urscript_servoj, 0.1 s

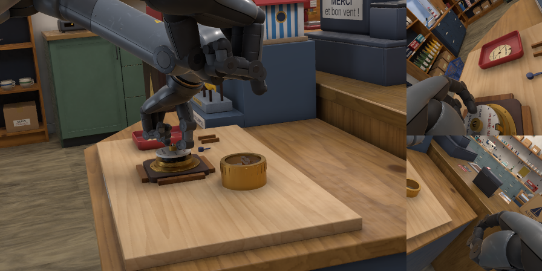R joints 60 87 -28 109 -87 74 -161, 516 -193 1085, 8 3 -100, 92 37 8, 0, tips 35 77 95, 30 110 120, 6 40 65, -13 38 60. L joints 108 60 -111 97 109 -104 173, 547 284 905, -1 1 -100, 57 -82 -1, 15, tips 17 -24 108, 26 -68 109, 6 -44 75, -13 -40 66. Torso joints 537. Camera 383 -698 1195, 22 94 -26, 97 -24 -7
servoj([1.0391, 1.5261, -0.4860, 1.9088, -1.5148, 1.2931, -2.8162]) # right
rq_move(255) # right
set_thumb([0.035, 0.077, 0.095]) # right
set_index([0.030, 0.110, 0.120]) # right
set_middle([0.006, 0.040, 0.065]) # right
set_ring([-0.013, 0.038, 0.060]) # right
servoj([1.8871, 1.0452, -1.9398, 1.7007, 1.9050, -1.8173, 3.0128]) # left
rq_move(215) # left
set_thumb([0.017, -0.024, 0.108]) # left
set_index([0.026, -0.068, 0.109]) # left
set_middle([0.006, -0.044, 0.075]) # left
set_ring([-0.013, -0.040, 0.066]) # left
set_torso([0.537])

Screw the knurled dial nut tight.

servoj([1.0399, 1.5252, -0.4865, 1.9088, -1.5154, 1.2938, -2.8155]) # right
set_ring([-0.013, 0.037, 0.060]) # right
servoj([1.8859, 1.0459, -1.9395, 1.7030, 1.9036, -1.8157, 3.0123]) # left
rq_move(218) # left
set_thumb([0.017, -0.027, 0.108]) # left
set_index([0.026, -0.066, 0.109]) # left
